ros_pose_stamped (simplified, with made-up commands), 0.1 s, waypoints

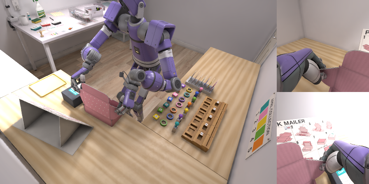R 578 4 159, 33 44 -83, 82 -58 1, 0, tips 13 42 124, 24 50 125, 6 56 126, -10 42 57. L 536 278 159, 44 -34 -83, -62 -79 0, 0, tips 13 -40 123, 23 -49 123, 7 -54 126, -10 -42 56. Base. Camera 932 670 838, -60 -41 -69, -63 77 9
right_pose: {position: {x: 0.5778, y: 0.0045, z: 0.1593}, orientation: {x: -0.849, y: -0.442, z: -0.260, w: 0.127}}
right_gripper: {position: 0.0000}
right_thumb: {thumb_x: 0.0125, thumb_y: 0.0419, thumb_z: 0.1237}
right_index: {index_x: 0.0240, index_y: 0.0496, index_z: 0.1254}
right_middle: {middle_x: 0.0063, middle_y: 0.0563, middle_z: 0.1257}
right_ring: {ring_x: -0.0104, ring_y: 0.0424, ring_z: 0.0566}
left_pose: {position: {x: 0.5364, y: 0.2783, z: 0.1589}, orientation: {x: 0.904, y: -0.313, z: 0.276, w: 0.094}}
left_gripper: {position: 0.0000}
left_thumb: {thumb_x: 0.0131, thumb_y: -0.0396, thumb_z: 0.1227}
left_index: {index_x: 0.0228, index_y: -0.0488, index_z: 0.1234}
left_middle: {middle_x: 0.0066, middle_y: -0.0536, middle_z: 0.1258}
left_ring: {ring_x: -0.0099, ring_y: -0.0417, ring_z: 0.0563}
base: {forward: 0.0000, left: 0.0000, turn_left: 0.000}

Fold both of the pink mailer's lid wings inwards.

right_pose: {position: {x: 0.5686, y: 0.0125, z: 0.1594}, orientation: {x: -0.878, y: -0.371, z: -0.280, w: 0.114}}
right_gripper: {position: 0.0007}
right_thumb: {thumb_x: 0.0228, thumb_y: 0.0835, thumb_z: 0.0970}
right_index: {index_x: 0.0165, index_y: 0.0270, index_z: 0.1132}
right_middle: {middle_x: 0.0044, middle_y: 0.0343, middle_z: 0.1118}
right_ring: {ring_x: -0.0103, ring_y: 0.0424, ring_z: 0.0566}
left_pose: {position: {x: 0.5283, y: 0.2706, z: 0.1589}, orientation: {x: 0.922, y: -0.240, z: 0.293, w: 0.076}}
left_gripper: {position: 0.0005}
left_thumb: {thumb_x: 0.0209, thumb_y: -0.0777, thumb_z: 0.0996}
left_index: {index_x: 0.0188, index_y: -0.0340, index_z: 0.1154}
left_middle: {middle_x: 0.0043, middle_y: -0.0308, middle_z: 0.1114}
base: {forward: -0.0002, left: -0.0002, turn_left: 0.000}
